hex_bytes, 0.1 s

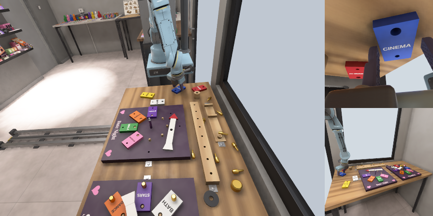R 63 467 755, 18 97 16, -66 0 75, 54. Base. Camera 471, -6 62 78, 99 10 0

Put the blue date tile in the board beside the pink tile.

80A80581C8008008003FE800800800
